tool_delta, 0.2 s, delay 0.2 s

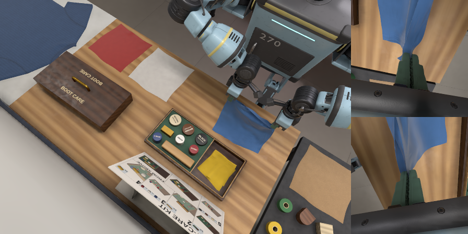R 293 825 478, -2 100 -3, -58 -3 -81, 2. L 464 823 351, -2 100 -3, 59 4 81, 2. Base. Camera 969, 5 91 42, 100 -6 0

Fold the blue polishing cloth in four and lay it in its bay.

R499470529496500500503 L501530529503500500503
